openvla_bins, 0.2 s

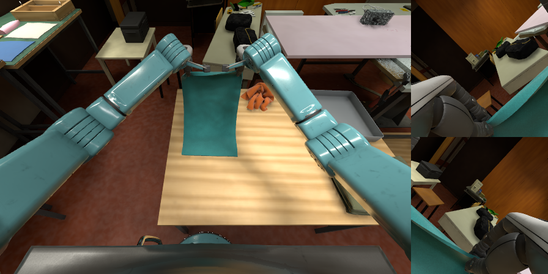R 126 -252 620, 0 28 96, 1 -96 28, 0, tips 17 37 125, 21 51 126, 4 48 126. L -66 -253 623, 0 28 96, -1 96 -28, 0, tips 16 -36 125, 22 -49 125, 6 -49 125. Base. Head 0 55. Camera 1353, 0 -57 -82

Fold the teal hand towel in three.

128 115 137 130 128 128 1 128 128 128 128 128 128 128 128 128 128 114 138 129 128 128 0 128 128 128 128 128 128 128 128 128 128 128 128 128 128
